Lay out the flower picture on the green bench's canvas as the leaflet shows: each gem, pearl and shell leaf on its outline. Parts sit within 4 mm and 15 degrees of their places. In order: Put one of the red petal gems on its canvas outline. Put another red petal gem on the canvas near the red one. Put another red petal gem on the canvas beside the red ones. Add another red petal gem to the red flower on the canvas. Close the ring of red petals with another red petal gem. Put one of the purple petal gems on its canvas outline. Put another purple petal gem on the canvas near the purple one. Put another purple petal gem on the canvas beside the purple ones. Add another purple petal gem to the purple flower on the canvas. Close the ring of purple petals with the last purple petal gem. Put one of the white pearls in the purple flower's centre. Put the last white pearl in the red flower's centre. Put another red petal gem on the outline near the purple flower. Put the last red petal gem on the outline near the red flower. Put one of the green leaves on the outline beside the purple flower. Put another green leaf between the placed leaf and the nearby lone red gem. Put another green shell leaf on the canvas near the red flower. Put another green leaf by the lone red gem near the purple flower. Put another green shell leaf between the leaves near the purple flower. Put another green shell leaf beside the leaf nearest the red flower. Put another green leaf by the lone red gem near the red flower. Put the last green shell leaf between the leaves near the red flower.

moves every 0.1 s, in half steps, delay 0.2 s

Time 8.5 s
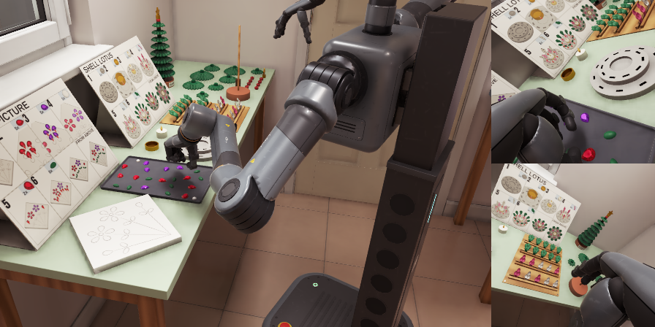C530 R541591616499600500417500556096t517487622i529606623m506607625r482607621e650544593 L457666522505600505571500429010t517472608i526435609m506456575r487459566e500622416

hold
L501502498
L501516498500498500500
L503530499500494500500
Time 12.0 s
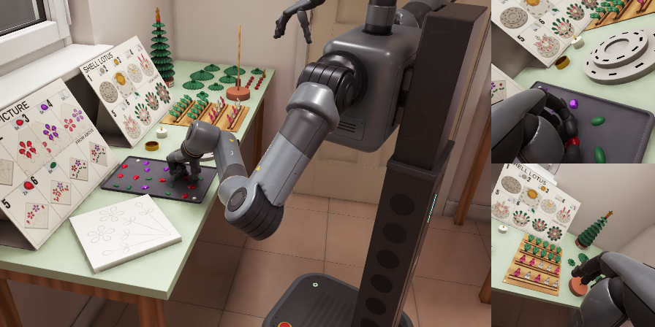C530 R541591616499600500417500556096t517487622i529606623m506607625r482607621e650544593 L459676521504600505573500432004t517470607i525442609m506456569r487459561e504626416

L501490498m500500497
L499482497
L498476496
L494474491
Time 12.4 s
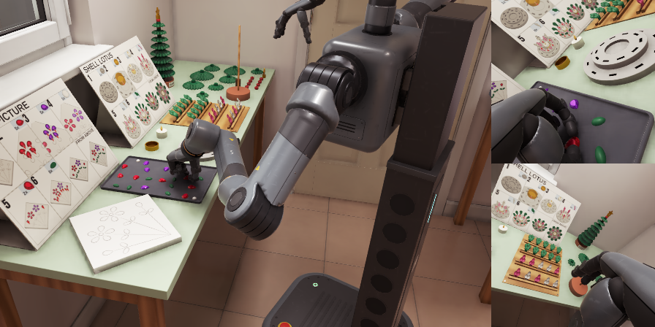C530 R541591616499600500417500556096t517487622i529606623m506607625r482607621e650544593 L459674521505600505573500432004t517470608i525443609m506456566r487458558e504626416

L488476478
L480480465
L470486450
L462490437
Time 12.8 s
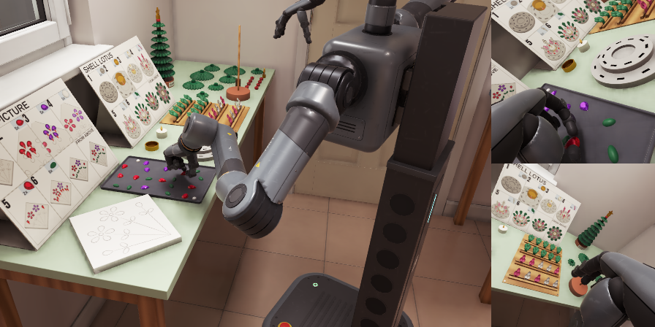C530 R541591616499600500417500556096t517487622i529606623m506607625r482607621e650544593 L457669518505600505573500432004t517470608i525443609m506456565r487458558e503623414

L455496426
L452498419e510436454
L452500416
L449500417
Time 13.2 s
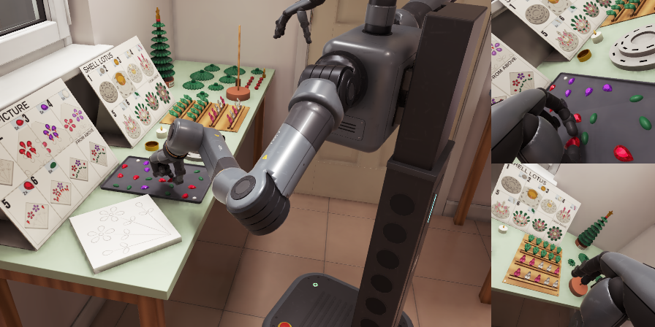C530 R541591616499600500417500556096t517487622i529606623m506607625r482607621e650544593 L448667503505600505573500432004t517470608i525443609m506456565r487458558e505613405

L451500418
L451500418
L451502418
L449502417
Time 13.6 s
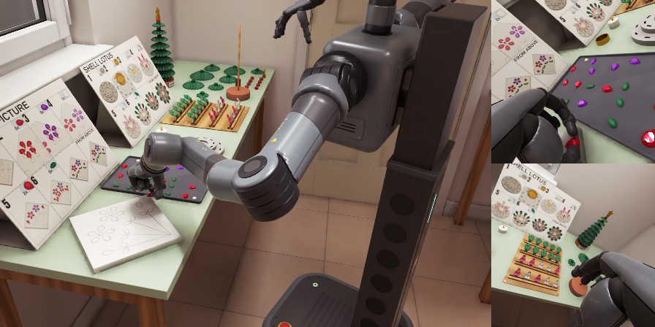C530 R541591616499600500417500556096t517487622i529606623m506607625r482607621e650544593 L438667485505600505573500432004t517470608i525443609m506456565r487458558e507600397

L451500418
L451500421
L456500429
L464500441
